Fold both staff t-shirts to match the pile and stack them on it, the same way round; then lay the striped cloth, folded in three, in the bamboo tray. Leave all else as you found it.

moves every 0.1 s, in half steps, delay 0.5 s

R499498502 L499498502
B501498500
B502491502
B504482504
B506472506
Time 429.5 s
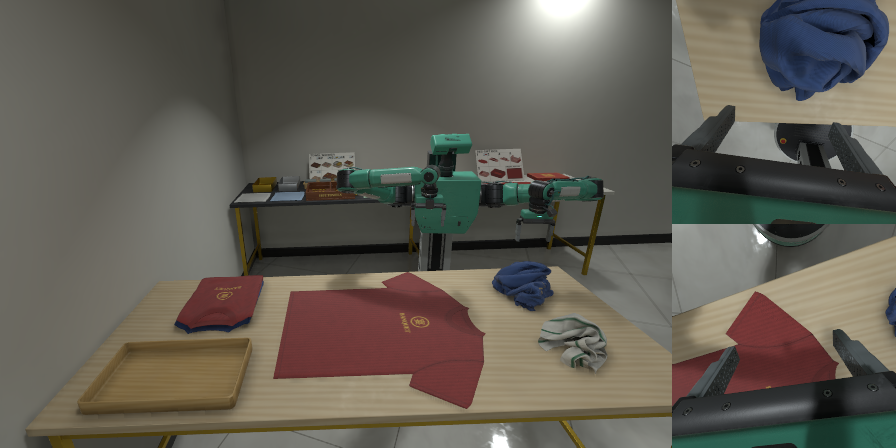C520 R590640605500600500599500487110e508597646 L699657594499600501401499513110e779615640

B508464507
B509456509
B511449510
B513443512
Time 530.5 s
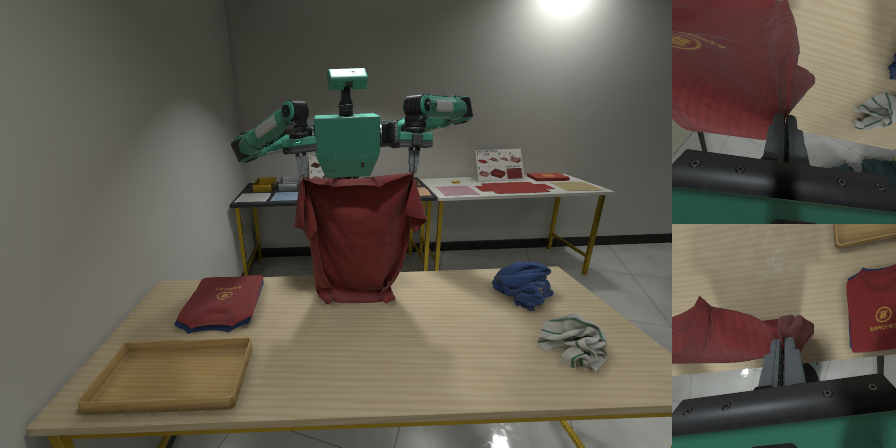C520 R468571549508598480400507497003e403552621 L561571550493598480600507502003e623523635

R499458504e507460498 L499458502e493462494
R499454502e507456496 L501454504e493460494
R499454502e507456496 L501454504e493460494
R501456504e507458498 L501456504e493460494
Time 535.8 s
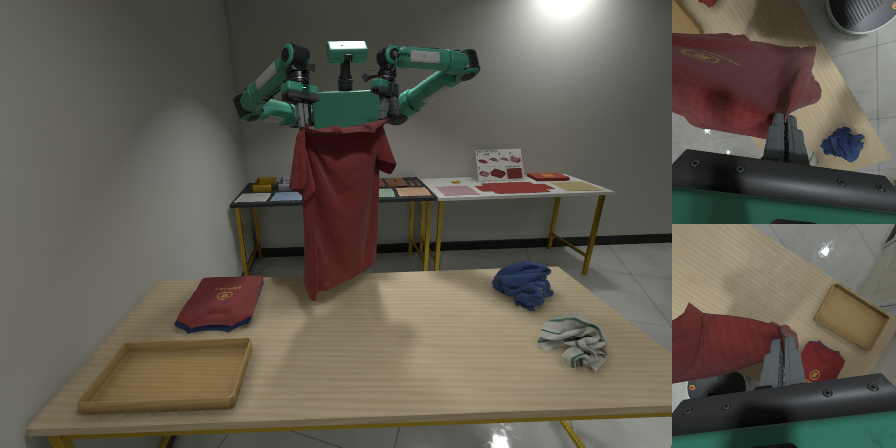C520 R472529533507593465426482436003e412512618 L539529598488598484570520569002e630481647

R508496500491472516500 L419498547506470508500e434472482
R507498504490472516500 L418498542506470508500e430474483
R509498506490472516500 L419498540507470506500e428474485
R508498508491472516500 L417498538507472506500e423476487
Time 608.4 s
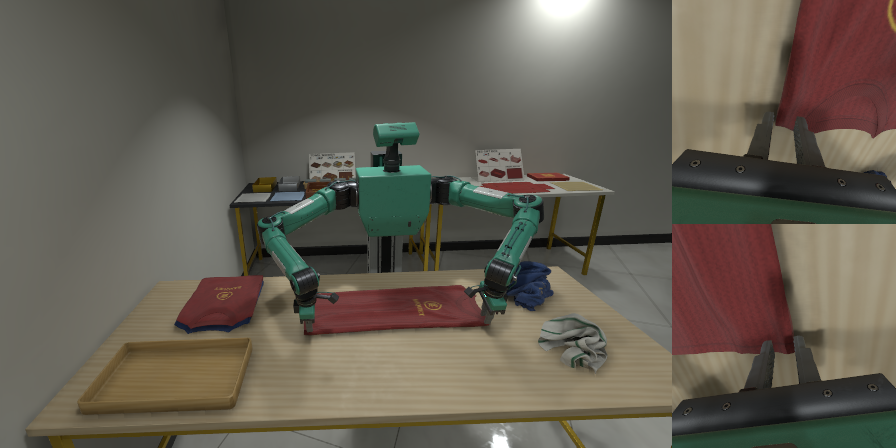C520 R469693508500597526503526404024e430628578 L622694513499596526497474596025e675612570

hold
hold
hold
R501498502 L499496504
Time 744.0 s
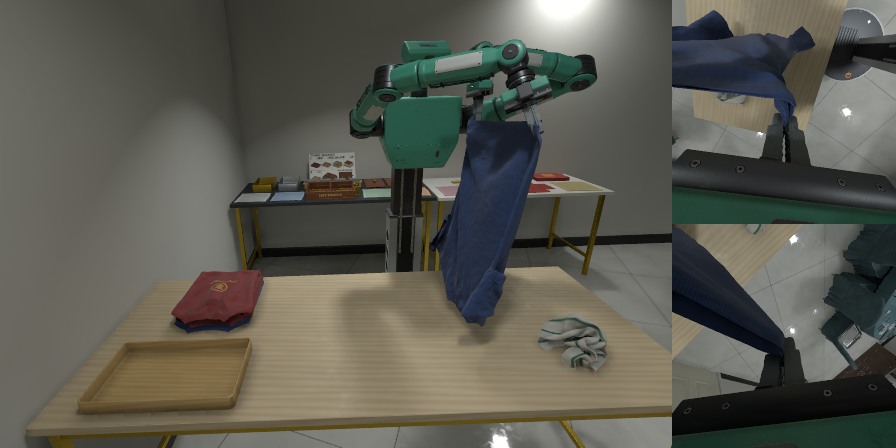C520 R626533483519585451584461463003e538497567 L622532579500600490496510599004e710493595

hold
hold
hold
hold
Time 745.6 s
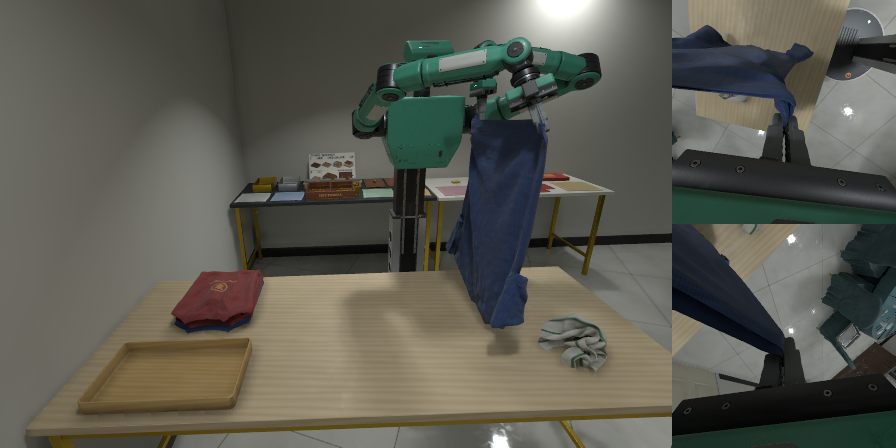C520 R629532481519585451584460464003e542496564 L625531578500599490497510599004e714493592

hold
R497498505
hold
hold
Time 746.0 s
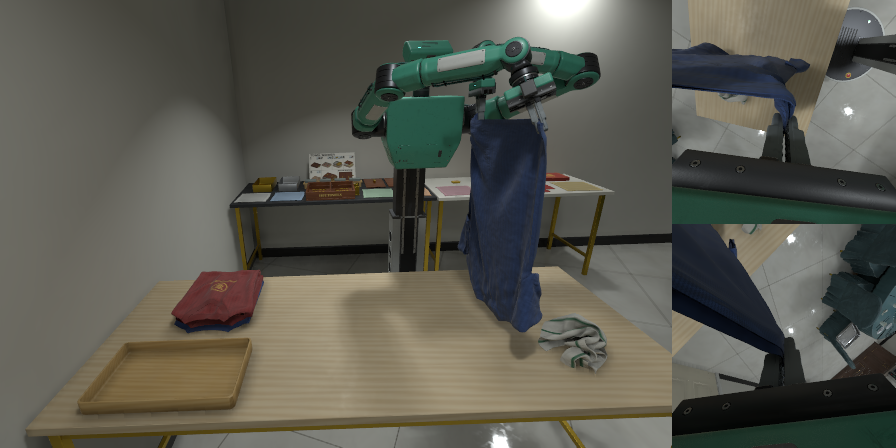C520 R628531482520585451584460464003e542496564 L624531578500599490497510599004e714492592

hold
hold
hold
hold
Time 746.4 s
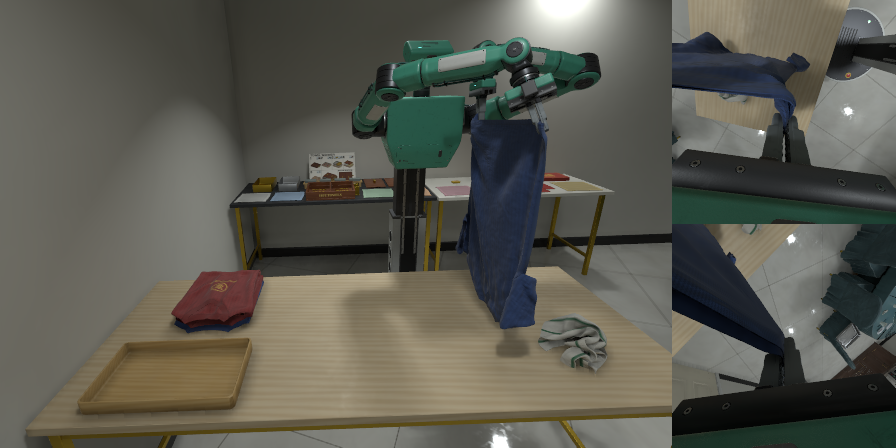C520 R628532482519585451584460464003e542496564 L625531578500599490497510599004e714492592

L497498503
hold
hold
hold
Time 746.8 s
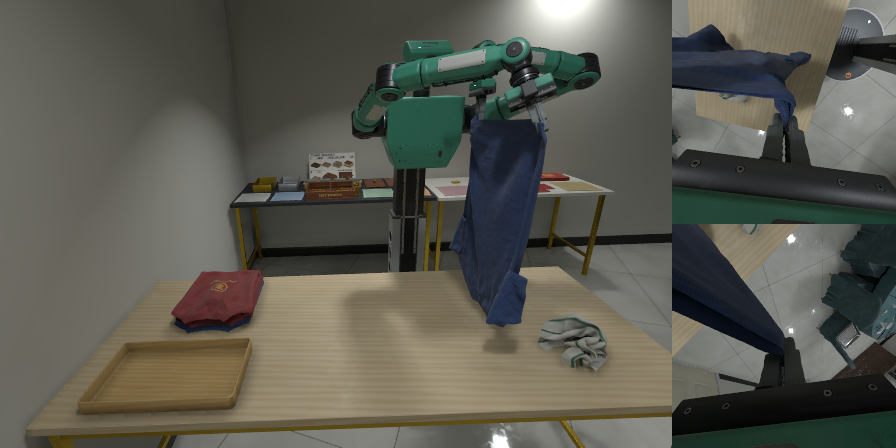C520 R628531482519585451584460464003e542496564 L625531578500599490497510599004e714492592

hold
hold
hold
hold
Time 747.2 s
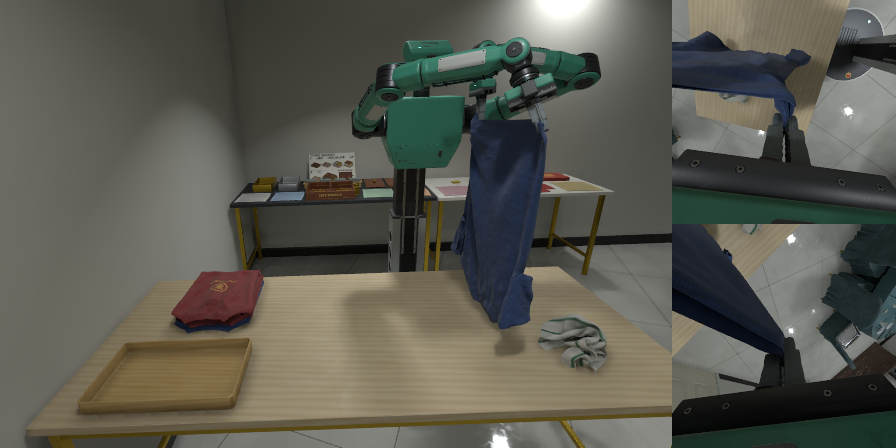C520 R628531482519585451584460464003e542496564 L625531578500599490497510599004e714493592

hold
hold
hold
hold
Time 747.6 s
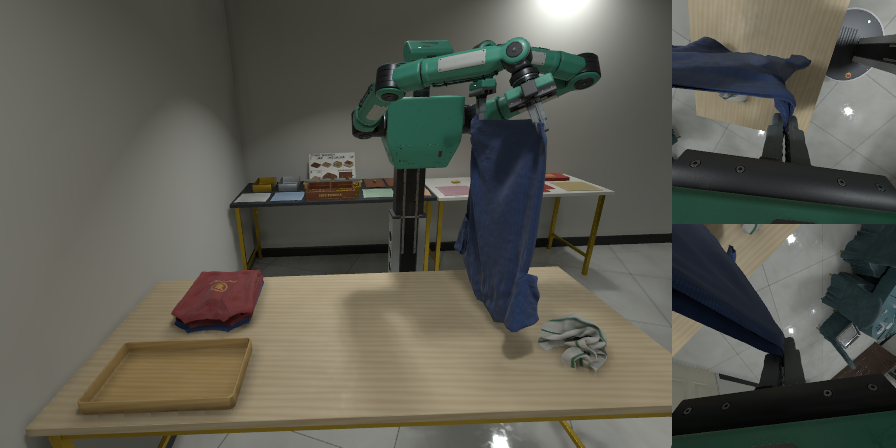C520 R628531482519585451584460464003e542496564 L625531578500599490497510599004e714493592

hold
hold
hold
hold
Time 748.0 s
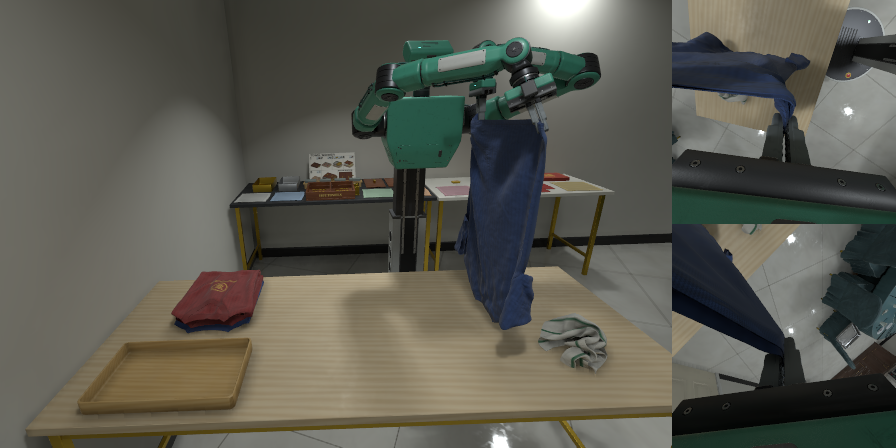C520 R628531482519585451584460464003e542496564 L625531578500599490497510599004e714493592

hold
hold
hold
hold
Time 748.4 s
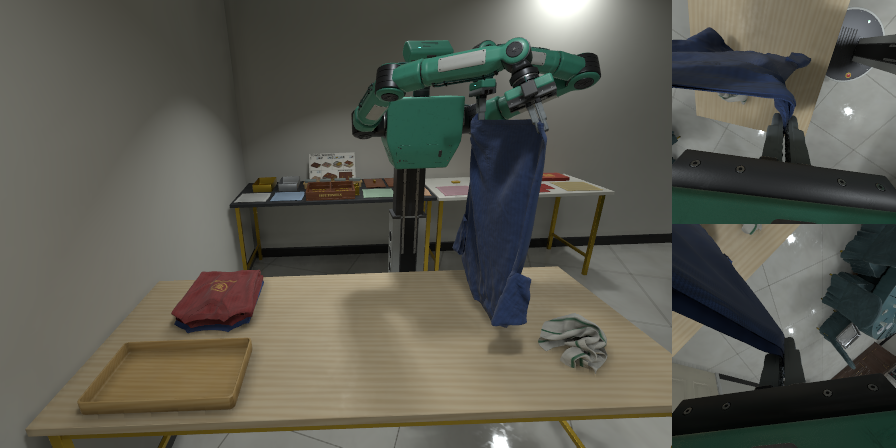C520 R628531482519585451584460464003e542496564 L625531578500599490497510599004e714493592

hold
hold
hold
hold
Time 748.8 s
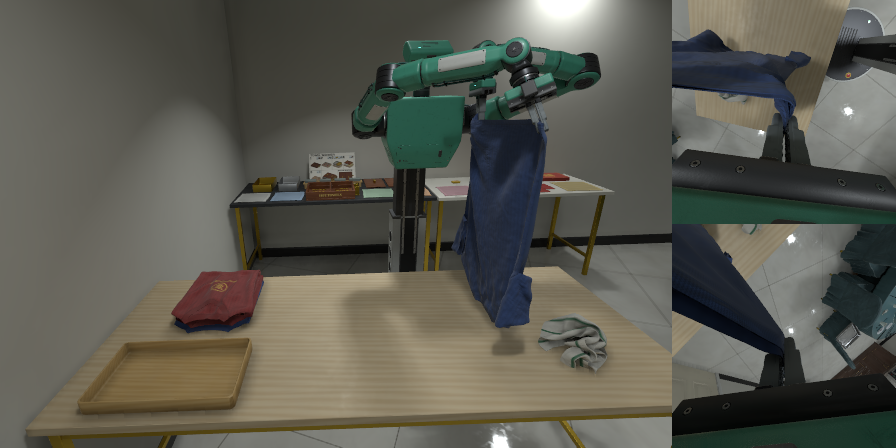C520 R628531482519585451584460464003e542496564 L625531578500599490497510599004e714493592

hold
hold
hold
R481522503499502504500 L484524504
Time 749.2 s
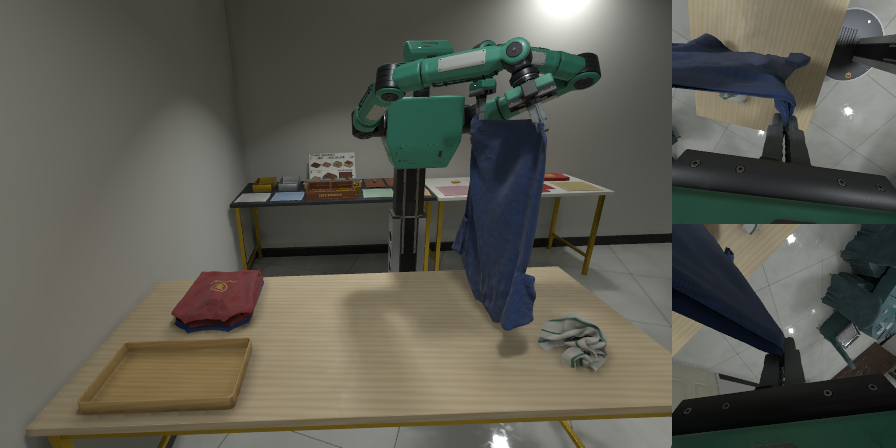C520 R628531482519585451584460464003e542496564 L625531578500599490497510599004e714493592

R465548501498504508500 L472550503500502500500
R451560499498504506500 L458560501
R445554498499504504500 L448554501499502502500
R442548501499504502500 L444550501499500504500
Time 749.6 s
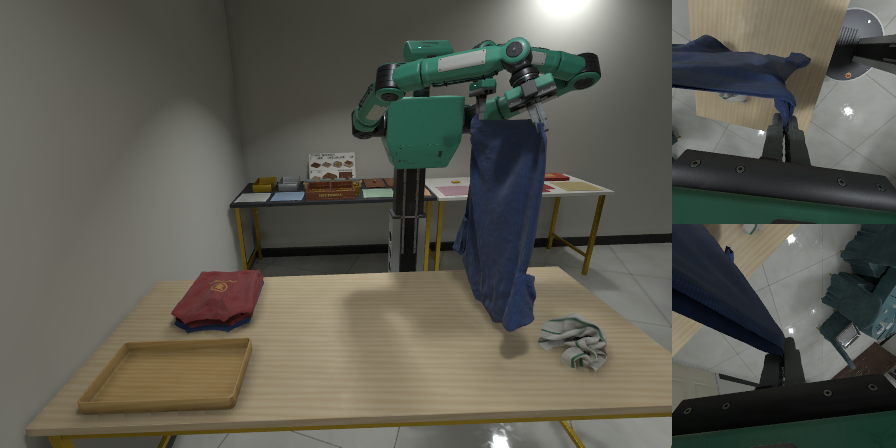C520 R628531482519585451584460464003e542496564 L625531578500599490497510599004e714493592

R443546503499504502500 L443548503499500504500e460510464
R445546506 L445548504499500504500e457510466
R443548503500504500500 L445548504499500504500
R444546501502504501500 L444546501499500504500
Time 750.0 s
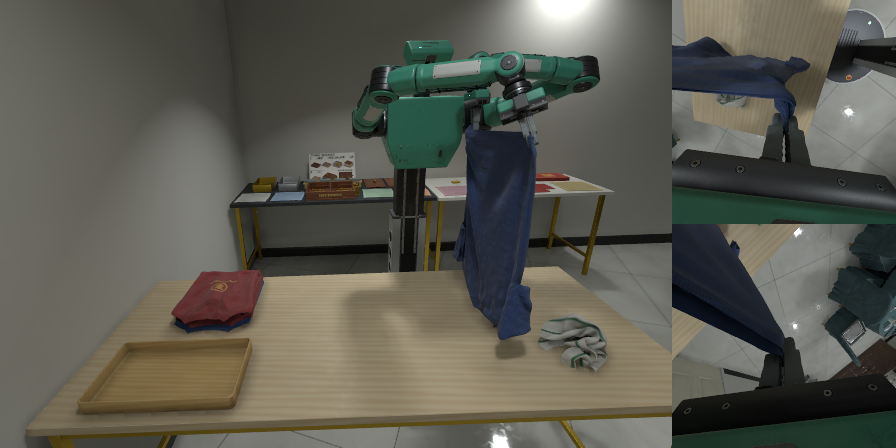C520 R622541481515585449584462462003e537498562 L619541578500599490497510599004e711495588

R444546499501504502500 L444546499501502504500
R442548501501504502500 L444548499501502504500
R442548501500504500500 L446548502499500504500
R444546501500504500500 L445546504499500504500
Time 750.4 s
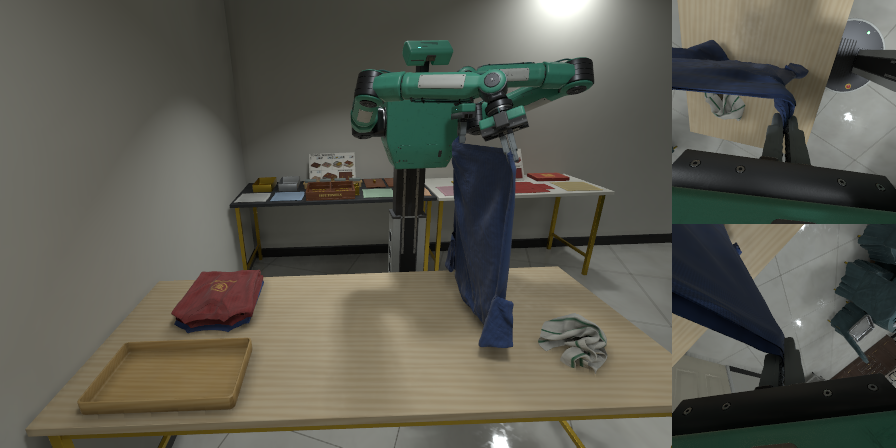C520 R610551481513585449584463460003e526501561 L608552578498599489497511599004e702496580

R445546504499504502500 L443546503498500506500e451522472
R445546504 L446546502e451522474
R446548502499504502500 L446548502499500504500e449528474
R446548500502504501500 L446548502501500504500e446530477
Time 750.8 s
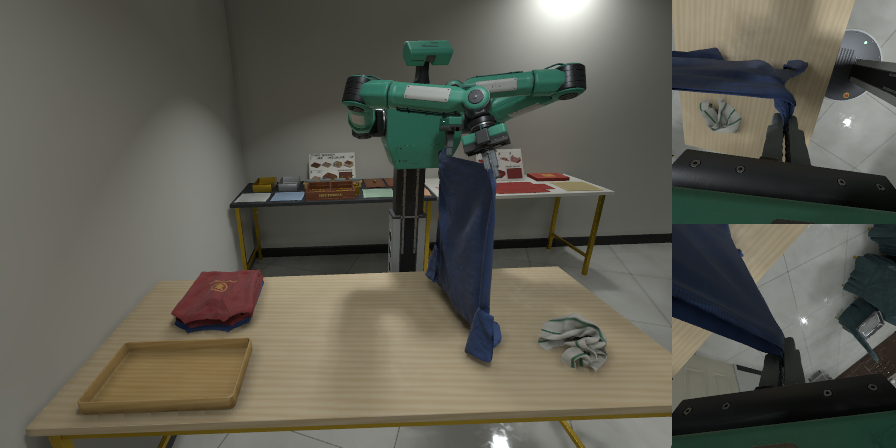C520 R599562481511586449583464457003e516504560 L596562577495599490498510599004e691500573

R446546500502504501500 L446548500501500504500
R444548501501504502500 L446546500498500506500
R446546502499504502500 L448546502
R446546502499504502500e472520505 L448546502499502504500
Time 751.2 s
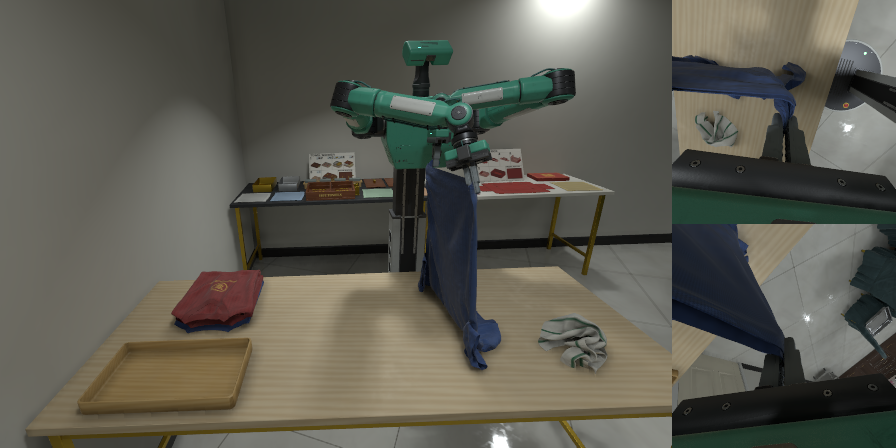C520 R587572481509585449582465455003e507508560 L585572577493599489497511599004e680504567

R446546502499504502500e474522503 L448546502499502504500
R448546502501504502500e474526503 L448548501498500506500
R448548502502504501500e474528503 L448548501
R448546501500504500500e474526505 L448548501501500504500
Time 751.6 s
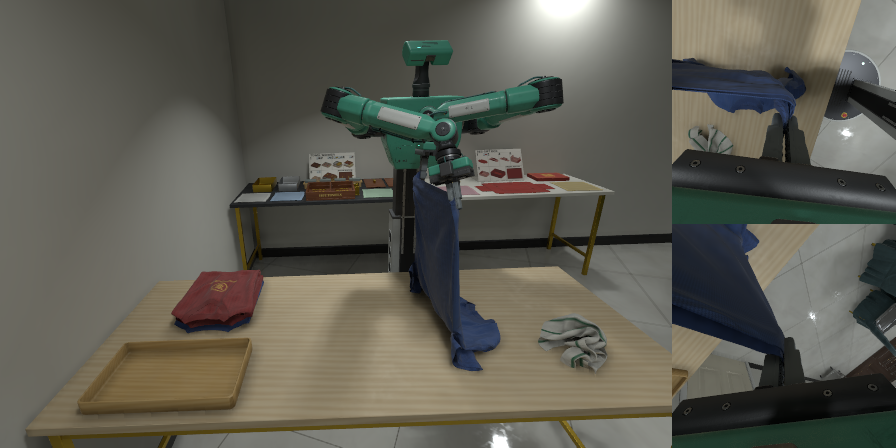C520 R576582480507586449581466453003e499512561 L573582576490599489497510599004e669510562

R446548502499504502500e476524506 L446546502501502504500
R446546502499504502500 L448546502498500506500
R448546502499504502500 L448546502498500506500
R448546502501504502500 L450546501
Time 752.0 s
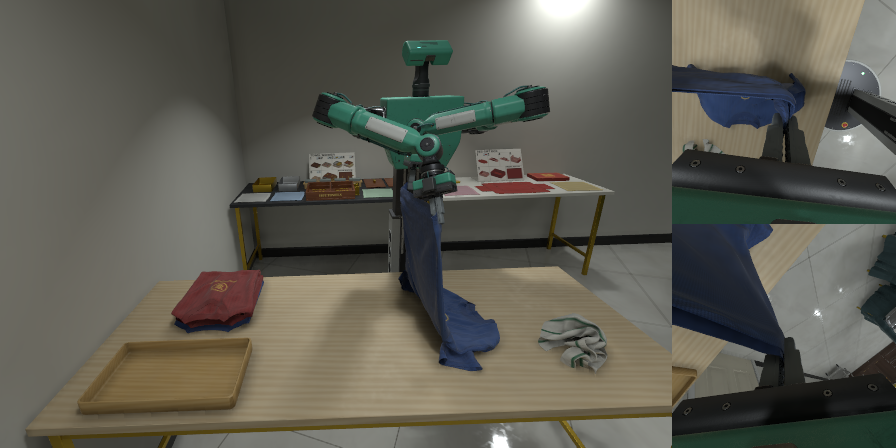C520 R564592480505586450580467450003e492516562 L562592576487599489497511599004e657517559

R452544502502504501500 L452542502499500504500
R471526500 L470526502499500504500
L491510504
R503496503
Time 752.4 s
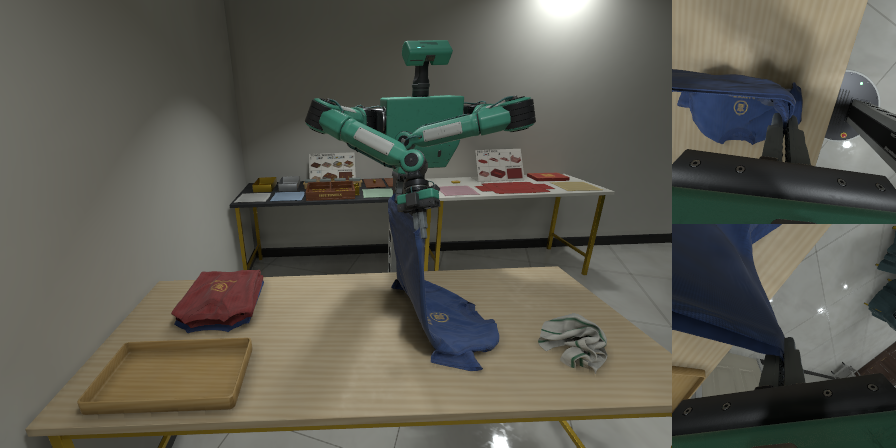C520 R553603480503586450579467448003e486521564 L551603576484598489496511599004e647524558

hold
R503496503
hold
R502496501 L502498501
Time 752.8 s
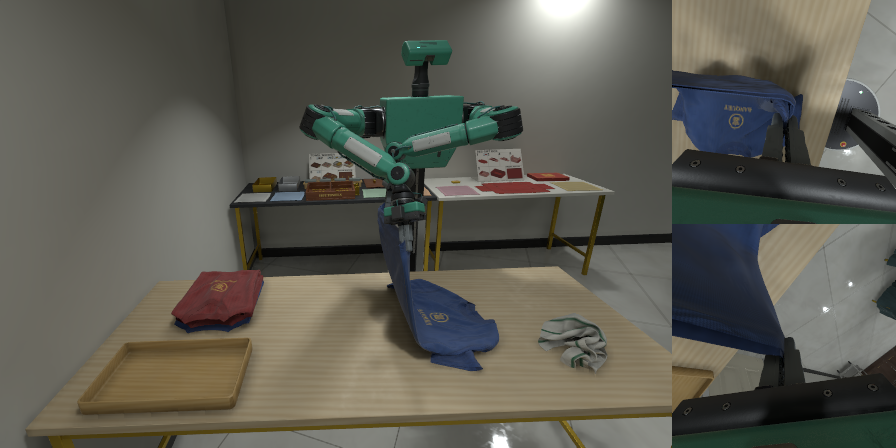C520 R544611479502587450578468446003e481525566 L542610576483598489496510599004e638531558

R506496502 L506498502
hold
R508498502
hold
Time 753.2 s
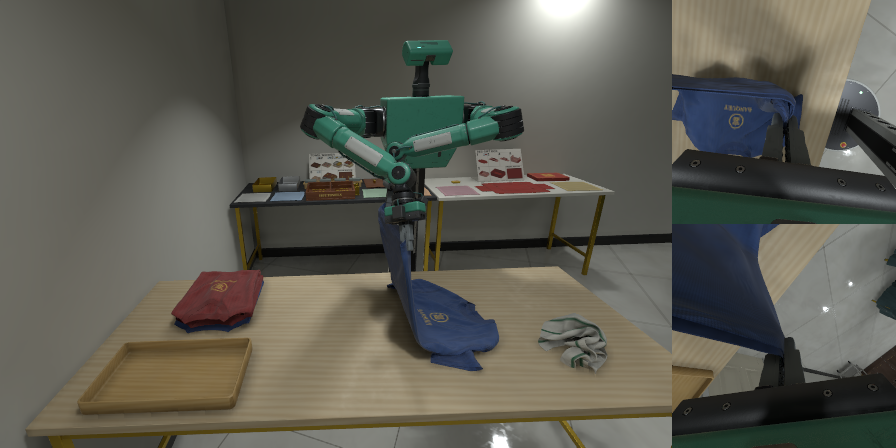C520 R545610480502587450578468446003e481525566 L543610576482598489496511599004e638531558

hold
hold
L501498502
hold
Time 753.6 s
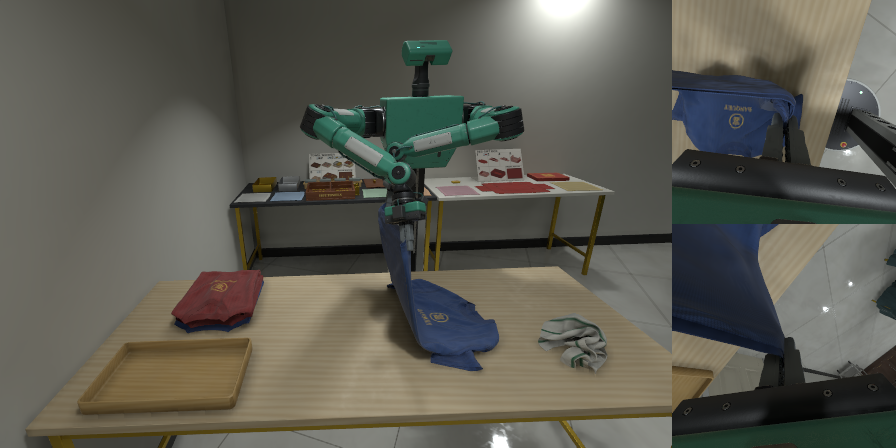C520 R545610479502587450578468446003e482525566 L543610576482598489496511599004e639531558

hold
R505496503 L506498502
R507496504 L508498502 B500498500
R507496504 L510498503 B500497500
